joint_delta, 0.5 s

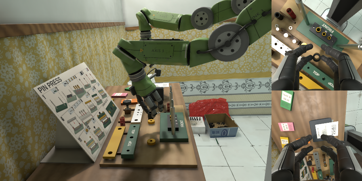R joints 25 -9 71 41 134 129 -64, 486 -386 197, 0 0 -100, -99 13 0, 22, tips 18 -19 147, 18 19 146, -18 19 146, -18 -19 147. L joints -16 4 34 55 67 -134 14, 442 18 99, -29 -21 -93, -57 82 0, 20, tips 18 18 147, 18 -18 147, -18 -19 147, -18 20 147. Torso joints 825. Base. Camera 393 753 420, 14 -94 -31, -99 -12 -9

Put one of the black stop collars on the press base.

R500501499500500499501499t500500500i500500500m500499500r500500500 L404321719579563472851499t500500500i500500500m500502499r500497499 B500500500
